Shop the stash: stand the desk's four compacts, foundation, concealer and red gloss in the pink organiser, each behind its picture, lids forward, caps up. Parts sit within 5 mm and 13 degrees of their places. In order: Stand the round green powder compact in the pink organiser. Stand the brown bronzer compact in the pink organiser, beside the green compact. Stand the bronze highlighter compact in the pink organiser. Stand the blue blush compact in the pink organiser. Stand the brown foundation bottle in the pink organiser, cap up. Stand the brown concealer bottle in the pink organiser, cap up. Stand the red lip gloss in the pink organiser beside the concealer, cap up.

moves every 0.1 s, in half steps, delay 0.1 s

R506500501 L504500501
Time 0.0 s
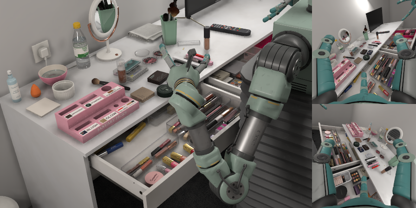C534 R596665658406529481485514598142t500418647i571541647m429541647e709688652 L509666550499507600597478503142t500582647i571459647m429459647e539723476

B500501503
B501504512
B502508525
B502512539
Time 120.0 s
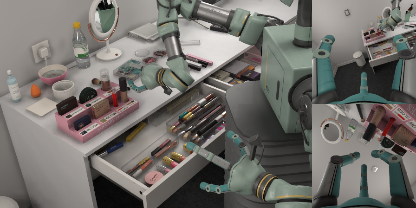C534 R466698596429526566431497427035t500481647i525514647m476514646e506634607 L521677452434507575572478566142t500582647i571459647m429459647e594734414

done
